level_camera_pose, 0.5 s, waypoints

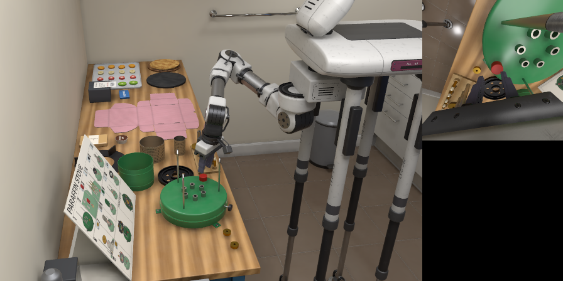R -11 878 1398, -16 98 11, -56 0 -83, 36. Base. Camera 1768, 1 48 88, 100 -1 0
R497720600484598511444500417036 B500500500

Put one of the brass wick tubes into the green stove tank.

R499719609486599496530500405036
